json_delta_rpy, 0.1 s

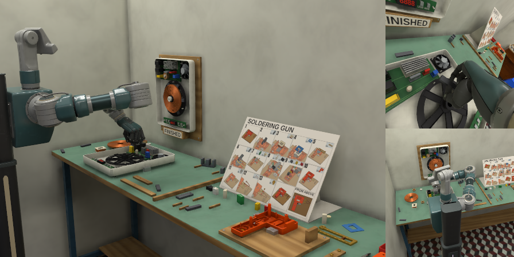R 487 -61 88, 7 4 -100, 50 -86 0, 4, tips 18 33 106, 18 59 107, 7 45 63, -10 43 56, -22 42 50. Base. Camera -513 -1762 605, 60 77 -22, 78 -62 -1

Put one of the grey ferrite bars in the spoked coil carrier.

{"arm": {"position": {"x": -2.2, "y": 9.1, "z": -12.9}, "grip": 0.00}}
